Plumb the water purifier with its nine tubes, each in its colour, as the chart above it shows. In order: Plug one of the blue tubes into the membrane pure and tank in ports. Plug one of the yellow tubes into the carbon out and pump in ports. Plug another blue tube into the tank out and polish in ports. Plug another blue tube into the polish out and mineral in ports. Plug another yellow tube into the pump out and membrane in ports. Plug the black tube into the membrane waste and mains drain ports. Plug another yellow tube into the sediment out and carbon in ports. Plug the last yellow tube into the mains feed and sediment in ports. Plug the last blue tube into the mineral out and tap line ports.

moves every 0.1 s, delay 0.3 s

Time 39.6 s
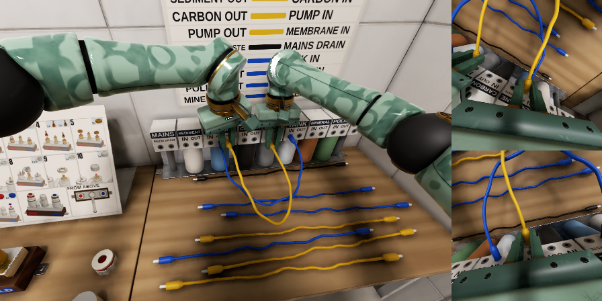C539 R533589367501600498401501486014e572543308 L502580354506597524408515462013e442518296 E495539

R499499512
R499499510
R500499507
R500498502
R501498498501501500500
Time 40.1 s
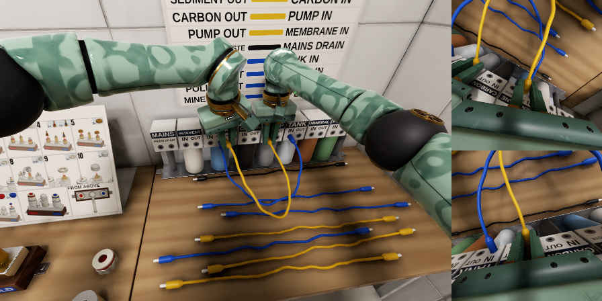C539 R532590372501600498401501485014e565543310 L502579354506597524408515463013e442518297 E495539

R501498497
hold
hold
hold
hold
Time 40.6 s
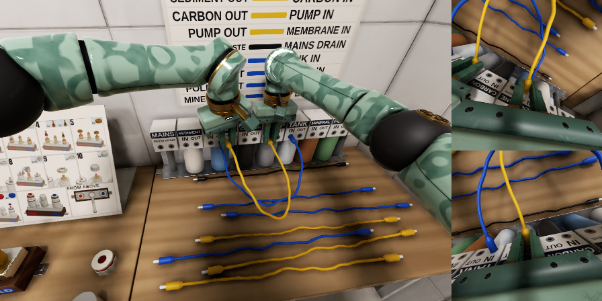C539 R532589371501600499401501486014e569543308 L502580354506597524408515462013e442518296 E495539

hold
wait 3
R500498497500500500510
R500498497500500500508
hold
R501500499
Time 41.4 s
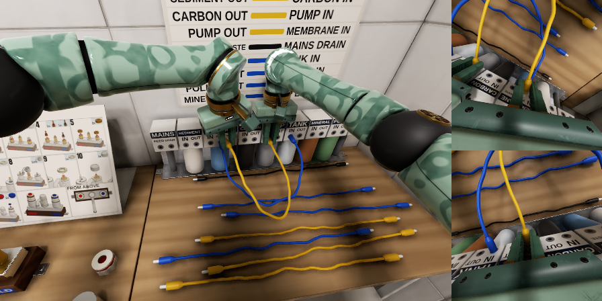C539 R532589371501600499401501486024e569543308 L502580354506597524408515462013e442518296 E495539

R500499499 L499499500
R499490498500500501500 L493497499
R496480496500499502500 L486495498500499501500
R488473490500497504500 L478494498499498502500
R481471484499495506500 L475492498499498503500
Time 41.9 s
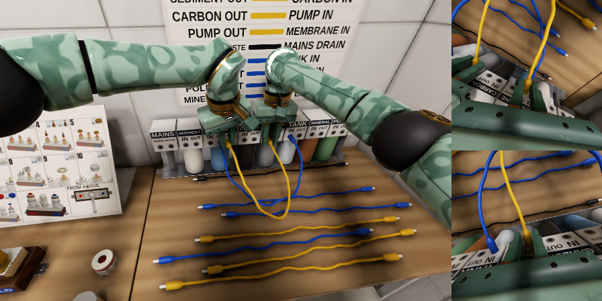C539 R532588370500600499401500486022e569543308 L501579354506597524408515462013e441518296 E495539

R477476481499494508500 L477492498499498503500
R477483480499494508500 L480494498499498503500
R481491483498495507500 L486496499499498502500
R486495487498496505500 L491497499
R493497493499498503500
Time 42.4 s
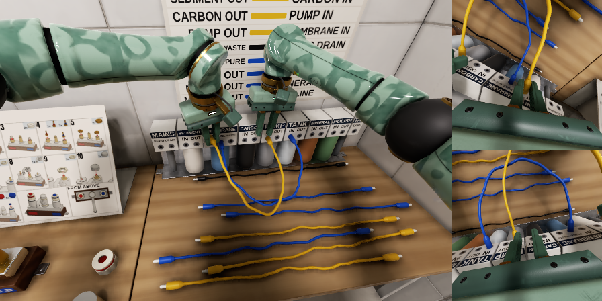C539 R523576363490599498403490478022e573538308 L489576353501597522409510459013e434514294 E495539

hold
hold
R500500499
hold
B500500499
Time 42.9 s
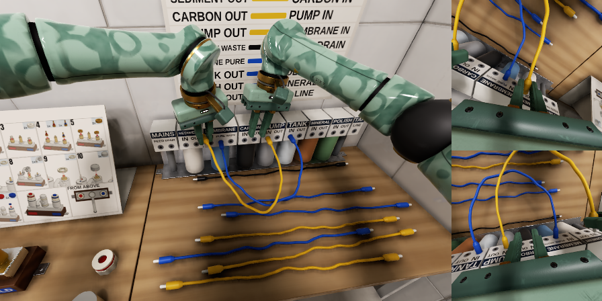C539 R520575360486599496404485475022e574539308 L487576353500598522410509458013e432514294 E495539

B500500491
B500500476
B500499460
B499498446
B499498435
B500498430
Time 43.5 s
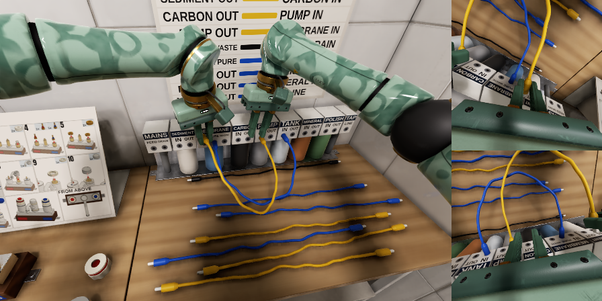C539 R520575359486599496404485475022e574539308 L487576353500598522410510458013e433514294 E495539

B500498431
B499498436
B499498446
B500499460
B500499477
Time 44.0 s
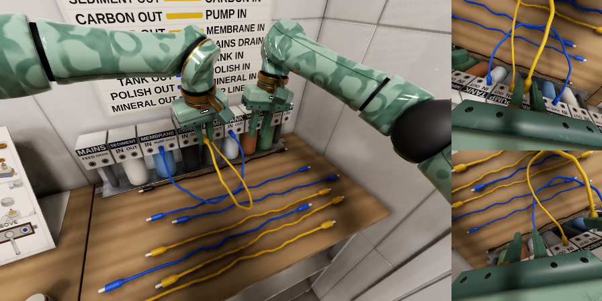C539 R520575359485599496404485475022e574539308 L487576353500598522410509458013e432514294 E495539

hold
hold
hold
hold
hold
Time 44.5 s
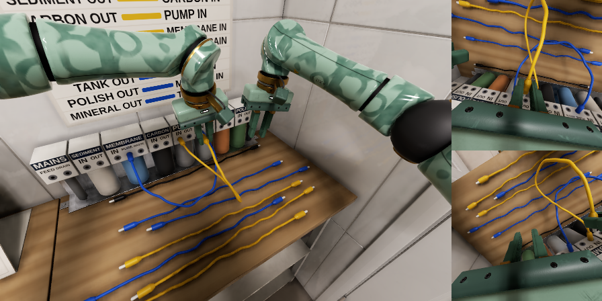C539 R520575359485599496404485475022e574539308 L487576353500598522410509458013e432514294 E495539

hold
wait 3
R494499499 L486503502499499501500
R486499498 L471507504499497503500
R477499497 L457514507498495504500
R471499496 L453520508498495505500
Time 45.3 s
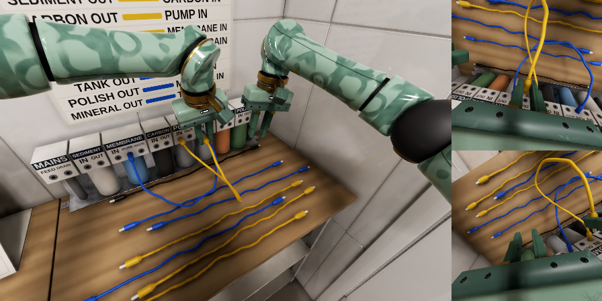C539 R519575359485599496404485475022e573539308 L485576353499598522410509458013e431514294 E495539

R471499496500499500500 L459525507498496504500
R474499497 L470525505499497503500
R481499498 L482520503
R488499498 L491513501500499501500
R494499498 L497507499
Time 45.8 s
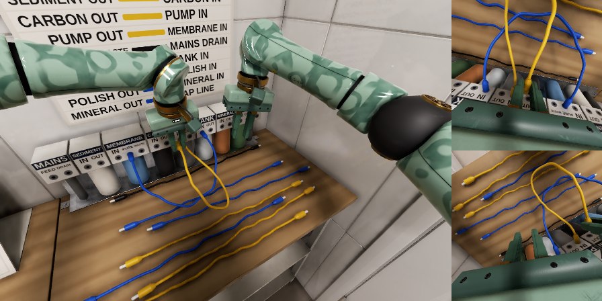C539 R506575358486599495405485474022e563537309 L465587357491598518413501451013e423518294 E495539

R497499499 L499503500
L500500500
hold
hold
hold
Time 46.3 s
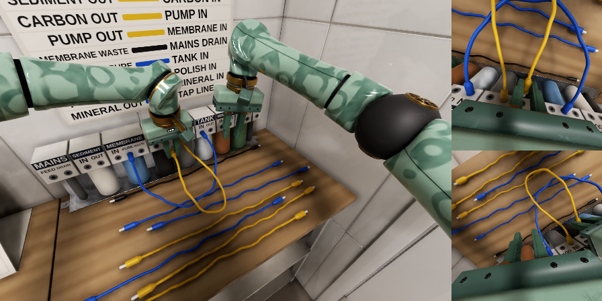C539 R502575358486599495405485474022e560537309 L463591357490598518413500451013e422521294 E495539

hold
R501499499
L501499500
hold
R501499500
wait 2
L495499506499500500500
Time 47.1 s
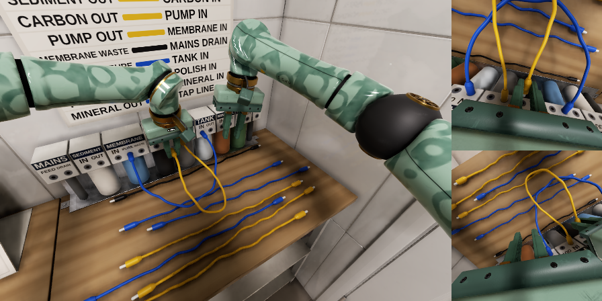C539 R502575357486599496405485474022e560537309 L463591358490598518413500451013e422521294 E495539

R500500499 L491499513498501500500
L491500514
L493500511
L493499511501500501500
L493499511
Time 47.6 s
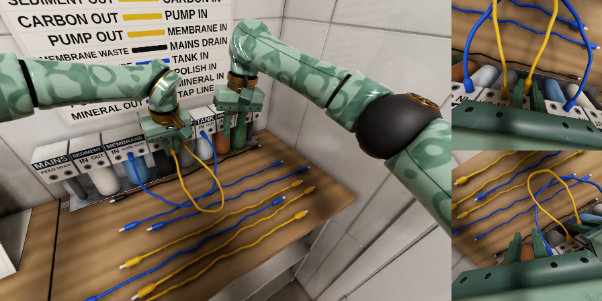C539 R503575358486599496405485474022e560537309 L461591361491598516413500451013e424522295 E495539

L492500514502500501500
L494500512
L495500511
L497500507
L499500503
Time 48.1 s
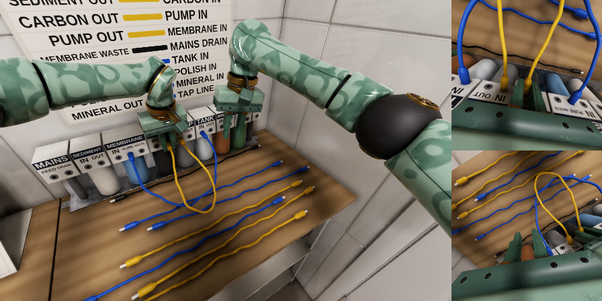C539 R503575358486599496405485474022e560537309 L458591366490598516413499451013e426525297 E495539

L501500499
L502499498501500500500
L502499498
hold
hold
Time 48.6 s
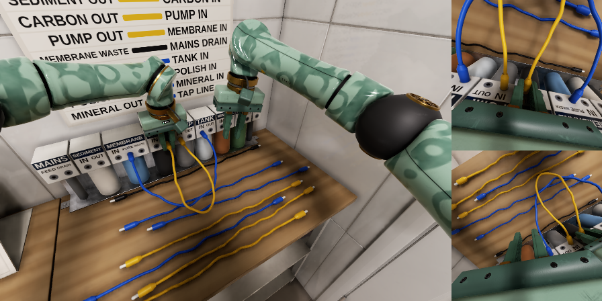C539 R503575358486599495405485474022e560537309 L458591366489598517413499451013e426524296 E495539

L502499498500501500510
R500499499 L502499498500501500508
hold
hold
R503499501501502500500 L500497499
R508500504503507500500 L501493498
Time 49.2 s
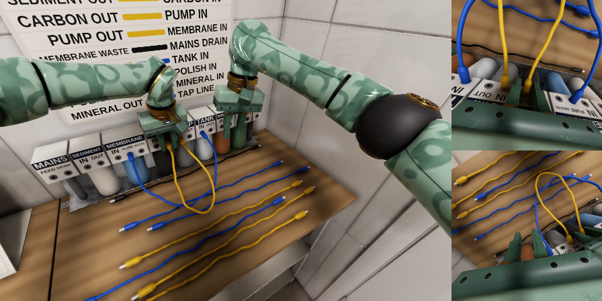C539 R502575358486599496405485474022e560537309 L458591365489598517413499452021e426524296 E495539

R514500508504512499500 L501488497500499500500
R518501511505516499500 L501485496
R521501512506518498500 L501484496500498500500
R522502512506519498500 L501484495500498500500
R522502512506519498500 L501484494500497500500
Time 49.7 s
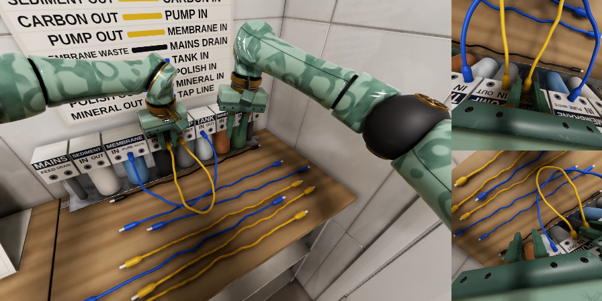C539 R506575360486599501402486485022e565537309 L458588365489598516413499451021e425521295 E495539

R522504512506520497500 L500486494501497500500
R522505512506519496500 L500488494501496500500
R521505511506519496500 L500489493501495500500
R522507511506519496500 L499491492500493500500
R522508511505519495500 L498492490501491500500
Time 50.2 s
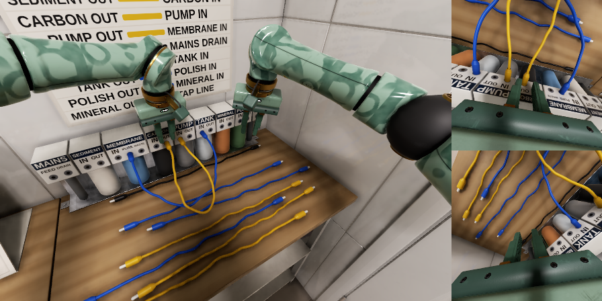C539 R517577367493598516402490518022e573537308 L459580362489598517415499447021e424516293 E495539

R522510510505519495500 L495494487501488501500
R521511509504518495500 L492495483502485501500
R519512508504516495500 L491495480502482501500
R516511507503514495500 L490496478502480501500
R513511505503512496500 L490497477501480502500
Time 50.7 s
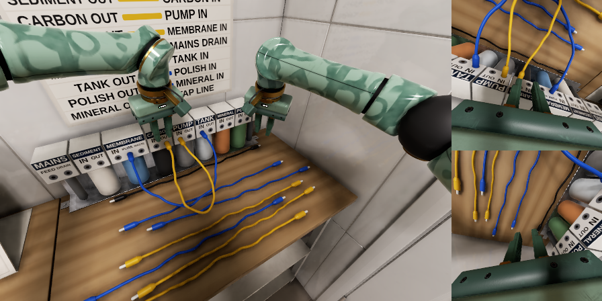C539 R529581373508596525413494550022e576537307 L457576357485597517425500434021e421512291 E495539

R511510504502511497500 L489499477501480502500
R510510503502509497500 L489499477501480502500
R508509503502508497500 L488499476502480502500
R507509502501507497500 L489499476501480502500
R506509502501506498500 L489501476501480502500
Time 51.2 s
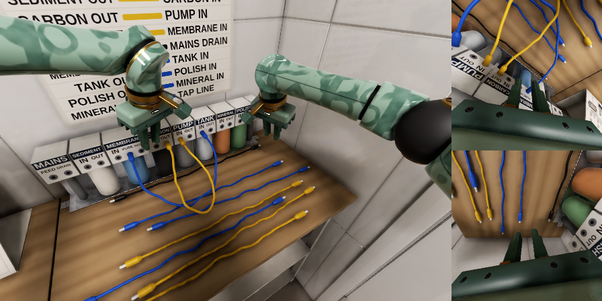C539 R536587377520594526427497568022e574539308 L452575346477596514453501412021e415507287 E495539

R506510502501506498500 L489503477501480503500
R506510502501506498500 L489506477500480503500
R506511501501506498500 L490510478500480503500
R505512501501506498500 L490514479500480502500
R505514501501506498500 L491521480500480502500
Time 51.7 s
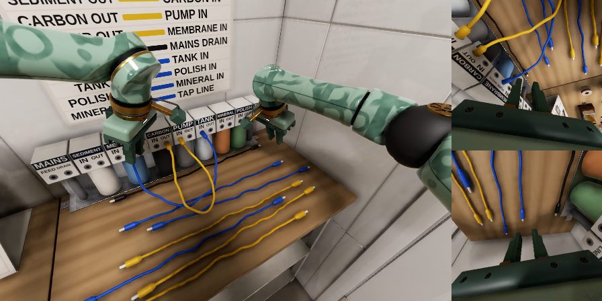C539 R539593378527593525436498577022e572541308 L446576334469595507487503401021e410505283 E495539

R505515501501506497500 L491527481500480503500
R505517501501506497500 L493536484500480503500
R504519501501506498500 L495545486500480503500
R503519500500505499500 L496547489500483502500
R502516500500504499500 L497543493500487502500
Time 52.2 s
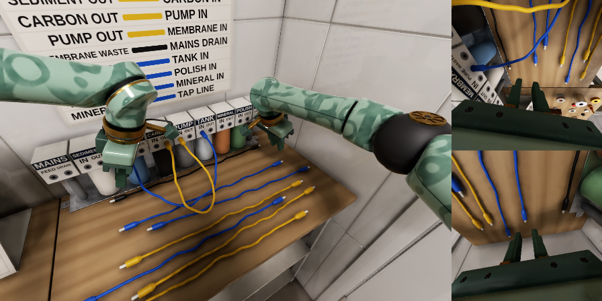C539 R542600379534591523445499583022e568545309 L441587324464593495523504403021e407511285 E495539

R501511499 L499533496500491501500
R500507499501501499500 L500522498500495500500
R500503499 L500512499500498500500
R500501499 L500505499500499500500
L500501499
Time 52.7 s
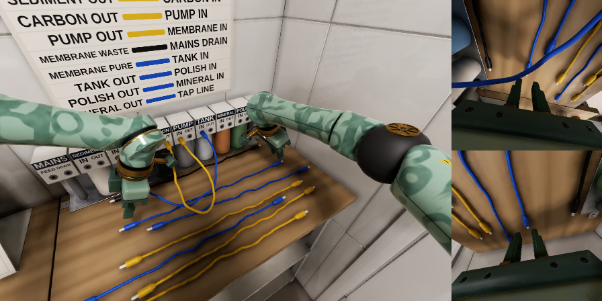C539 R543608379537591521451500587022e565550308 L440608320463592486546505411021e408524290 E495539

hold
hold
hold
R499503499501500498500 L501503500
R498508499502500496500 L501508501500499500500
R499516500502500494500 L500516501
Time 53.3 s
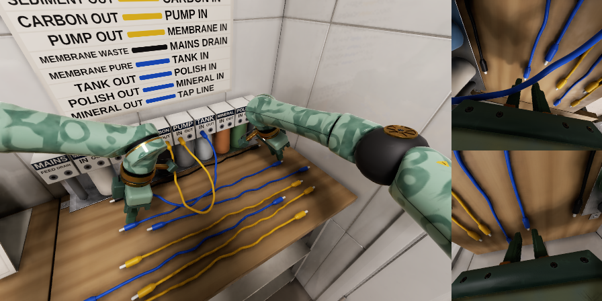C539 R543609379538590521451500587022e565550309 L439610320463592485547505412021e408525290 E495539

R502520501503500494500 L498521500500499500500
R503518502502499496500 L496521499
R504514502502499498500 L495517498
R504509502501500499500 L496512498
R503506501 L497507498
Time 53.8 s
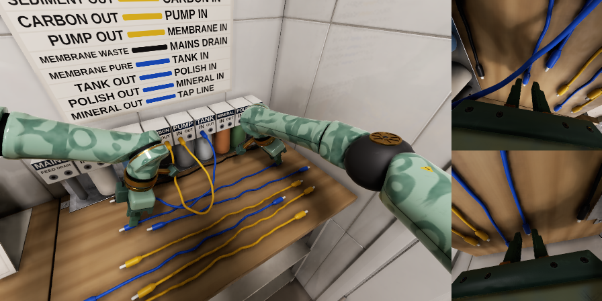C539 R543616379545586524451501587022e561555308 L439617320463592485549505413021e409530292 E495539

L498503499
R501500500
R501500500 L500501500
hold
hold
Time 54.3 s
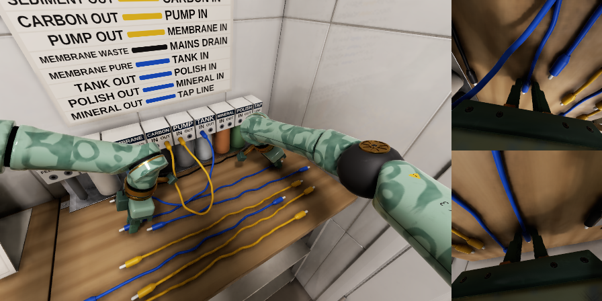C539 R545620380546585525451501587022e559557308 L438622320463592485549505413021e408533292 E495539

hold
R500501499500500500479 L500501499500500500479
hold
hold
hold
hold
